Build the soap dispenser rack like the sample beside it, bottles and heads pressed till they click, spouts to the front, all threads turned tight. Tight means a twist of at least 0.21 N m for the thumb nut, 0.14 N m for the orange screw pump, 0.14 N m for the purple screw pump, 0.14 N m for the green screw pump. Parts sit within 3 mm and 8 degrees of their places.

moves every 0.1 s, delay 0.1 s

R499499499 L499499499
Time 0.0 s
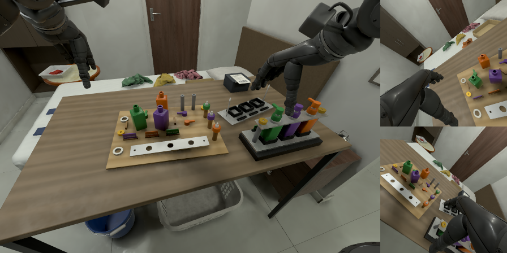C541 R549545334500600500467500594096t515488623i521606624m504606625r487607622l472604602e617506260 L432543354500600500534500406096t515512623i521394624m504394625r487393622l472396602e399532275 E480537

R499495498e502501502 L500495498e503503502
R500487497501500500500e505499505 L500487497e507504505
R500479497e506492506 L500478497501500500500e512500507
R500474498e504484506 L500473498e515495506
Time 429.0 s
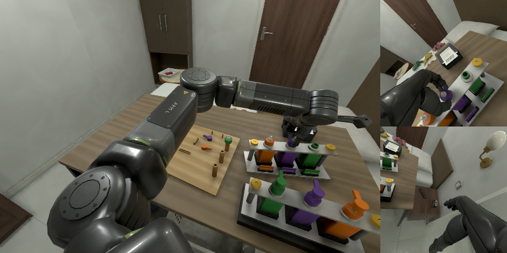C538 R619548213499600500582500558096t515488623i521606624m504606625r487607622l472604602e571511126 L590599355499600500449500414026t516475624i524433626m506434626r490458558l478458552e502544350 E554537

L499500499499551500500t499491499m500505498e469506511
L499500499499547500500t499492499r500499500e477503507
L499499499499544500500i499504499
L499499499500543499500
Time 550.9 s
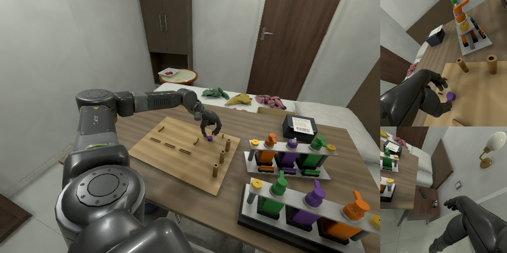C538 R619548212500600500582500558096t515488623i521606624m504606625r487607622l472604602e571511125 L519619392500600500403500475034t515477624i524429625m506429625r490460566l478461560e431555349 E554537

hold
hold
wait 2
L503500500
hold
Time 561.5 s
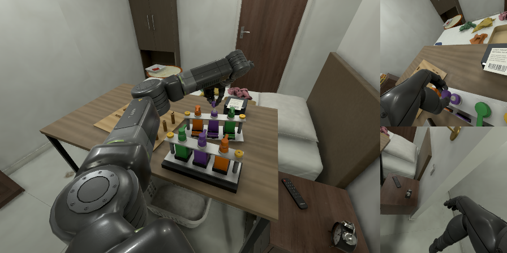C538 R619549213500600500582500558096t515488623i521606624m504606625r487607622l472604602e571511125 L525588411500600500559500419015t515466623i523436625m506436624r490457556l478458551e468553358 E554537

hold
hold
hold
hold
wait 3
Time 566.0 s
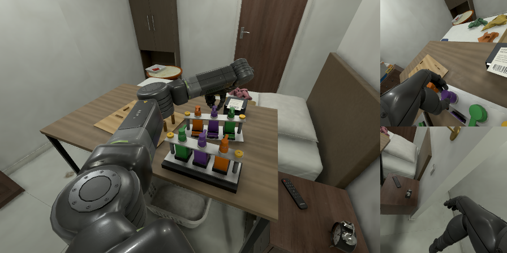C538 R619549213500600500582500558096t515488623i521606624m504606625r487607622l472604602e571511125 L526594410500600504567503426019t514469624i524436625m507435624r490457556l478458551e472555358 E554537

Lt500504500i500496500m500496500
L500499499i500497500
Lt501504500m500498500r500500503l501502502
Li500499500m500500501r500501504l500501502
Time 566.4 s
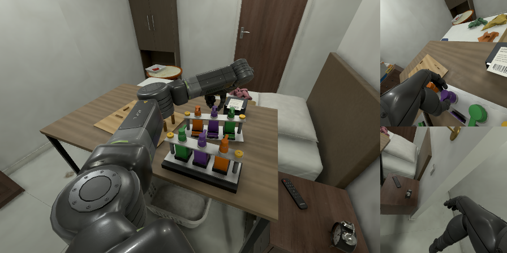C538 R619549213500600500582500558096t515488623i521606624m504606625r487607622l472604602e571511125 L526594410500600503567503426027t514473624i523432625m507431624r490457556l478458551e472556358 E554537

Li501499500r500502507l501502505
L500497500499502500500t501501501m500500501l500500504
L500494500499503500500r500500503l500501502
L499491500499505500500r500500502l500500502
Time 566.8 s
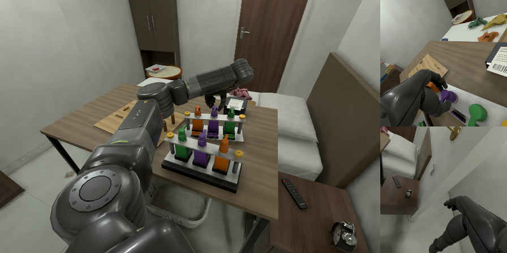C538 R619549213500600500582500558096t515488623i521606624m504606625r487607622l472604602e571511125 L526594410500600503567503426030t515475624i524430625m507431625r490459563l479460556e472555358 E554537

L499489500498507500500r500500502
L499489500498507500500
L499492500499505500500r500500502l500500502
L499496500
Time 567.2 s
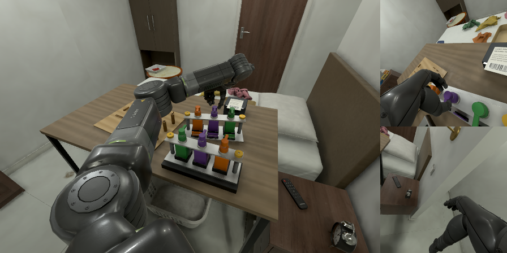C538 R619549213500600500582500558096t515488623i521606624m504606625r487607622l472604602e572511125 L526590410500600501560501420031t515476625i524430625m507430625r490459565l478460558e470554358 E554537

L500498500500501500500
Ll501501501
Lt500494500i500504500m500505500
hold
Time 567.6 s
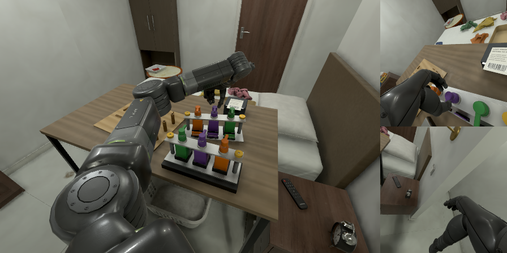C538 R619549213500600500582500558096t515488623i521606624m504606625r487607622l472604602e571511125 L526589410500600500558500419030t515475625i524430625m507431625r490459566l479461560e469554358 E554537

Lt500494500i500504500m500505500
Lt500495500i500504500m500505500
Lt500495500i500504500m500505500
Lt500495500i500504500m500505500
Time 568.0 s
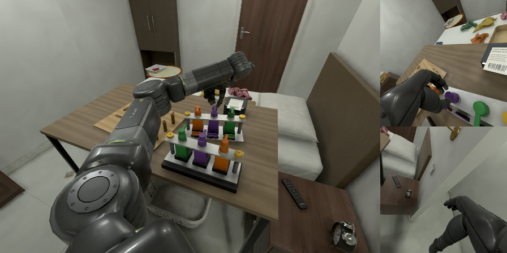C538 R619549213500600500582500558096t515488623i521606624m504606625r487607622l472604602e572511125 L526589410500600500558500419016t515468625i524436625m507438626r490459566l479461560e469554358 E554537

Lt500495500i500504500m500505500
Li500504500
Li500504500
Lt500496499i500501500m500502499r500500499l500500499
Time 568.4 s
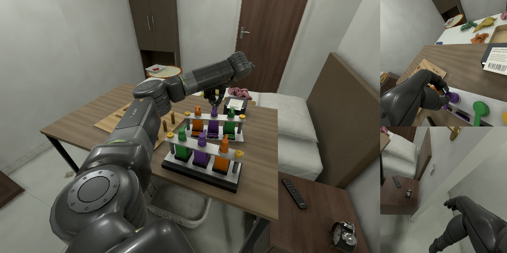C538 R619549213500600500582500558096t515488623i521606624m504606625r487607622l472604602e572511125 L526589410500600500558501419006t515463625i524441625m507443626r490459566l479461560e469554358 E554537

L500500500t499500500i500502500m500501500
L500501500
L500506500t500502500
L500512499l500500501
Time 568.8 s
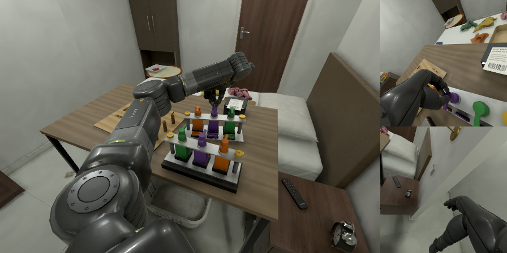C538 R619549213500600500582500558096t515488623i521606624m504606625r487607622l472604602e572511125 L526590410500600500558500419003t515462625i524443625m507444625r490459566l479461559e469554358 E554537

L499516499r500500501
L500520499m500497501
L501517500m500496503
L500505500m500496503
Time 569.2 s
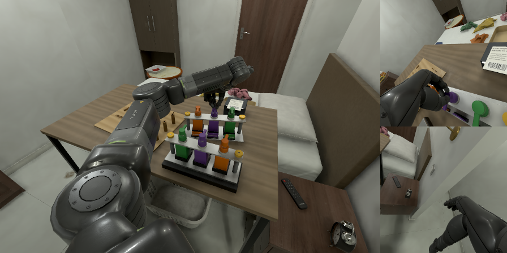C538 R619549213500600500582500558096t515488623i521606624m504606625r487607622l472604602e572512126 L526592411501600502558501419003t515462624i524444625m506446623r490460566l478461560e469555359 E554537

L500496501m500495503e500494500
L500488501m500495503
L500484500i499501500
Li500501500m500501500
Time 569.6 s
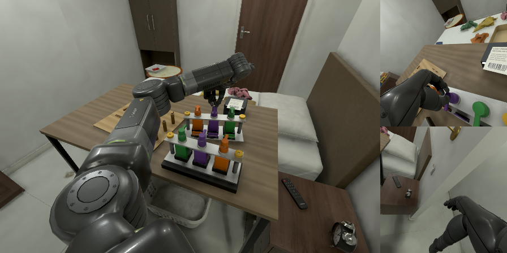C538 R619549213500600500582500558096t515488623i521606624m504606625r487607622l472604602e571511125 L526589410500600500558501419005t515463624i524443625m506442626r490460566l478461560e469553358 E554537

Lm500502499
hold
hold
hold
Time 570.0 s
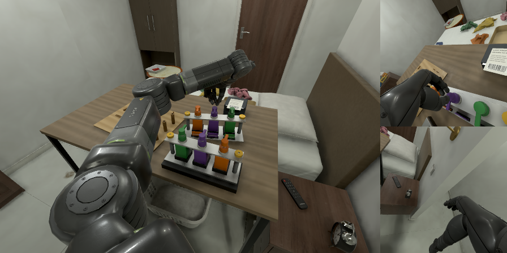C538 R619549213500600500582500558096t515488623i521606624m504606625r487607622l472604602e571511125 L526588410500600500558501419004t515463624i524444625m506443626r490460566l478461560e469553358 E554537

hold
Lt500506500i500494500m500495500
Lt500511500i500488500m500489500
Lt500514500i500486500m500486500
Li500490500
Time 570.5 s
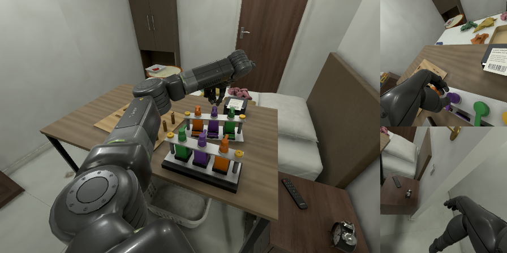C538 R619549213500600500582500558096t515488623i521606624m504606625r487607622l472604602e571511125 L526588410500600500558501419014t515468624i524439625m506438625r490460566l478461560e469553358 E554537

hold
hold
hold
hold
L499502500
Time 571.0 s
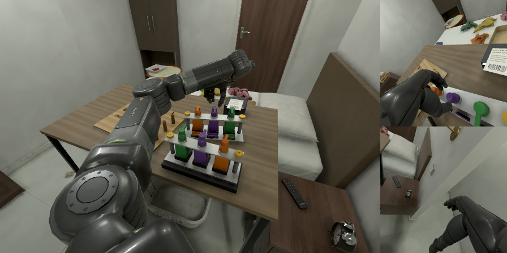C538 R619549213500600500582500558096t515488623i521606624m504606625r487607622l472604602e571511125 L526588410500600500558501419034t515478624i524429625m506428625r490460566l478461560e469553358 E554537

L499507500
L499511500
L499513499
L500512499t500499500i500501500m500501500
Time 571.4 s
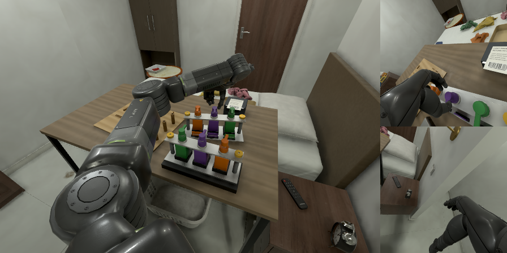C538 R619549213500600500582500558096t515488623i521606624m504606625r487607622l472604602e572511125 L526591410500600500558501419034t515478624i524429625m506428625r490460566l478461560e469554358 E554537

L500509500t500494499i499502500m500503499r500500499l500500499
L500504500t500498500i500502500m500502500
Lt500496500i500502500m500502500
Lt501490498i500505499m500505499r500500498l501499498
